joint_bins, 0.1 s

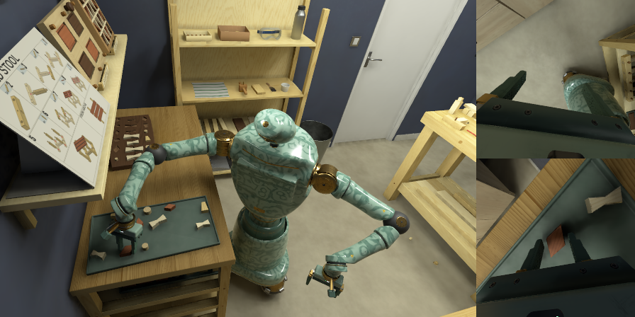R joints 105 48 -92 70 116 -93 -138, 660 -361 893, 21 3 -98, 16 -99 0, 49. L joints 26 81 -45 124 86 -81 67, 348 383 701, 0 0 -100, 0 -100 0, 110. Torso joints 214. Base. Camera 1039 207 1869, -71 -28 -64, -43 90 8

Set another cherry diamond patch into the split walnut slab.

128 128 128 128 128 128 128 20 128 128 128 128 128 128 128 255 128 128 128 128
